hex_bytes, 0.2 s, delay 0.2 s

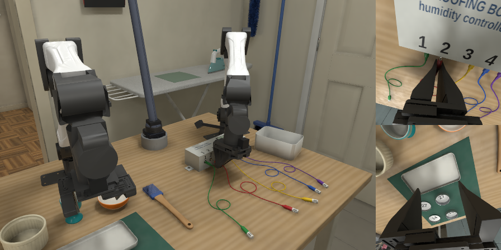R -189 377 485, 3 100 4, 89 -4 46, 75. L 100 468 786, -8 99 -12, 74 14 65, 7. Camera 494, 0 39 92, 100 0 0

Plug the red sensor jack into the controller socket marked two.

80080080080080080000082F812805800800800FFF
